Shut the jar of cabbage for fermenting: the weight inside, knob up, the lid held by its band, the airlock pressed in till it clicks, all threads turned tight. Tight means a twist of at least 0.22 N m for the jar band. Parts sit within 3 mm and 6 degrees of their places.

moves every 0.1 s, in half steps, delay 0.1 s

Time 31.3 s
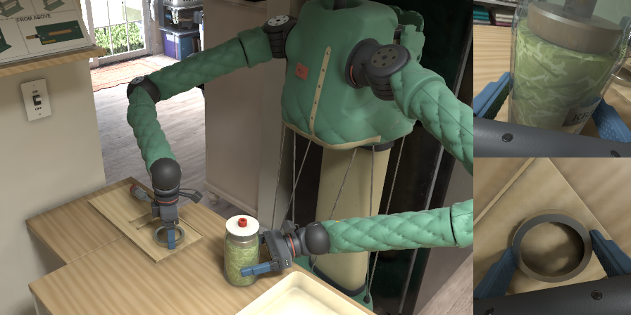C529 R456718522500600501523501403088e424650644 L505706484403519483483500598091e661636452

R505422498498490499500
R511396494500480500500
R525382483500462500500
R541380473500446500500
R557390463500438500500
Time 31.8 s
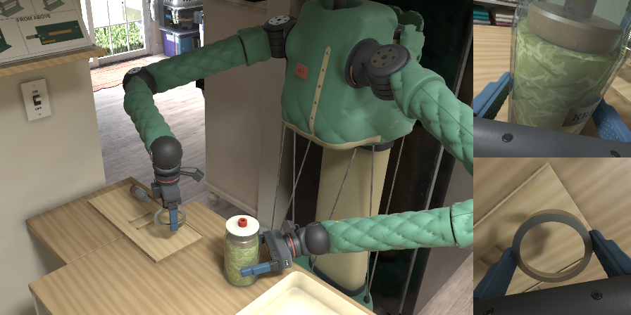C529 R458698520500600500537500407088e422640642 L505706484403519483483500598091e661636452

R568404452500436500500
R582422443500434500500
R592434435500434500500
R597450433500436500500e544478397
R600456432500434500500e551482396
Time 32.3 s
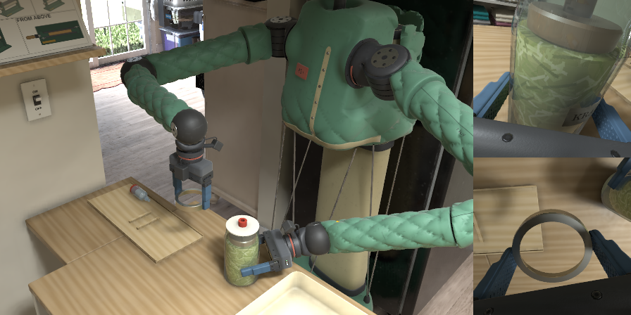C529 R477676507500600500581500442088e426626622 L505706484403519483483500598091e661636452

R604460429500434500500e559482393
R597466433498438499500e559480402
R588494439498450499500e558496414
R575522449498464499500e557518425
R545540470500480500500
